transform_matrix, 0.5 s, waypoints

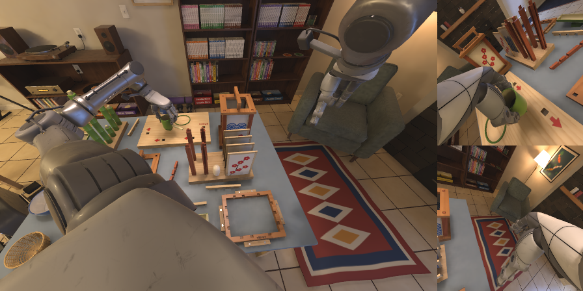R 537 96 377, 0 0 -100, 100 0 0, 104, tips 9 -10 133, 25 112 135, 7 113 135, -11 113 131. L 348 667 130, 0 1 -100, -55 84 0, 46, tips 13 -19 134, 25 -81 135, 7 -83 136, -11 -76 131. Base. Head 44 48. Camera 110 59 607, 47 46 -75, 70 -71 0
right matrix: 0.000 1.000 -0.003 0.537 1.000 0.000 -0.002 0.096 -0.002 -0.003 -1.000 0.377; gripper: 0.104; thumb: 0.009 -0.010 0.133; index: 0.025 0.112 0.135; middle: 0.007 0.113 0.135; ring: -0.011 0.113 0.131
left matrix: -0.838 -0.545 0.002 0.348 -0.545 0.838 0.006 0.667 -0.005 0.004 -1.000 0.130; gripper: 0.046; thumb: 0.013 -0.019 0.134; index: 0.025 -0.081 0.135; middle: 0.007 -0.083 0.136; ring: -0.011 -0.076 0.131
base: 0.000 0.000 0.000
head: 0.774 0.842

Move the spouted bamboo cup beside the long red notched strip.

right matrix: 0.000 1.000 -0.002 0.537 1.000 0.000 -0.001 0.096 -0.001 -0.002 -1.000 0.377
left matrix: -0.840 -0.543 -0.007 0.274 -0.543 0.840 -0.006 0.574 0.009 -0.001 -1.000 0.121; gripper: 0.032; thumb: 0.015 -0.042 0.129; index: 0.024 -0.068 0.133; middle: 0.007 -0.073 0.133
base: 0.000 0.000 -0.001
